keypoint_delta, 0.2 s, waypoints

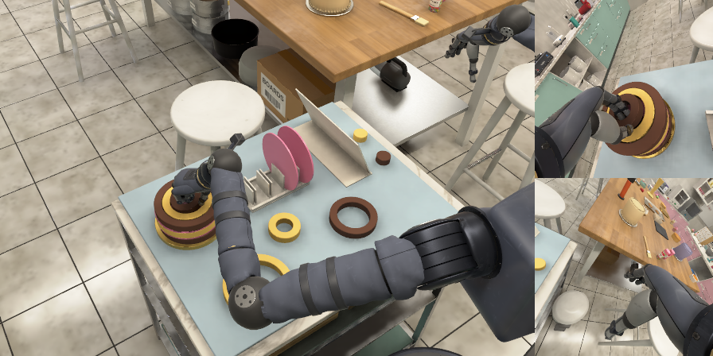R 532 866 1209, 0 100 0, -31 0 95, 96, tips 15 -12 123, 21 106 124, 4 106 125, -13 107 122, -28 104 102. L -177 1010 853, 1 100 6, 92 1 -40, 13, tips 15 -32 125, 23 -61 125, 7 -60 126, -10 -42 59, -22 -40 54. Base. Camera 1128, 0 74 67, 100 0 0

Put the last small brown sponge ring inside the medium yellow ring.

R500500500t500500500 L504504508488500488497500484r500500500l500500500 B500500500
